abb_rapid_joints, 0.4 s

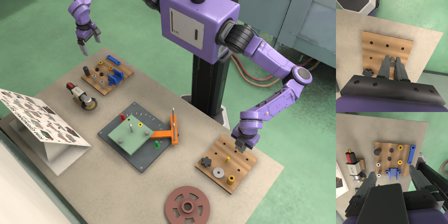R joints 152 74 34 115 71 107 -106, 432 -359 1022, 0 0 -100, -97 -26 0, 94. L joints 147 111 40 113 -59 -127 54, 371 500 924, 0 0 -100, -1 100 0, 17. Torso joints 742. Base. Camera 939 661 1965, -40 -40 -82, -67 74 -4
T_ROB_R: MoveAbsJ [152.2,74.0,33.9,115.3,70.7,107.4,-105.8], vmax, fine, tool0;
T_ROB_R: g_MoveTo 94.0;
T_ROB_L: MoveAbsJ [146.6,110.9,40.5,113.4,-59.3,-126.8,54.5], vmax, fine, tool0;
T_ROB_L: g_MoveTo 16.7;
Set_torso [742.2];
Set_base [0.0,0.0,0.0];

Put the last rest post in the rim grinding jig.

T_ROB_R: MoveAbsJ [152.2,74.1,33.9,115.3,70.7,107.4,-105.9], vmax, fine, tool0;
T_ROB_L: MoveAbsJ [146.4,83.8,39.0,117.1,-45.8,-112.8,68.2], vmax, fine, tool0;
T_ROB_L: g_MoveTo 0.0;
Set_base [0.1,-0.1,0.0];
